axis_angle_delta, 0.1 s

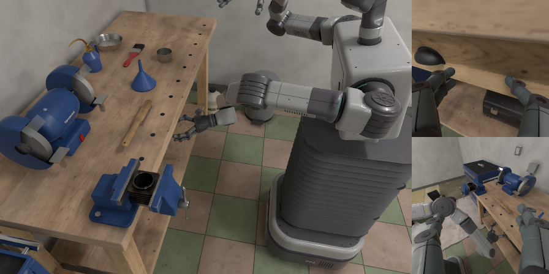R 512 -69 538, 39 81 -43, 89 -45 -3, 126, tips 0 -75 146, 12 74 147, -12 74 147. L 738 62 38, 92 34 -18, 34 -94 0, 89, tips 0 53 145, 12 -53 147, -12 -53 147. Camera 427 938 918, 14 -69 -71, -98 -20 0

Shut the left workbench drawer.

right position: 0.2 0.0 -0.1; rotation: -0.61 0.77 0.16 0.1
left position: 0.9 0.2 0.1; rotation: 0.07 -0.16 0.99 1.4; gripper: 9.9; thumb: 0.0 0.9 -0.1; index: 0.0 0.0 0.0; middle: 0.0 0.0 0.0
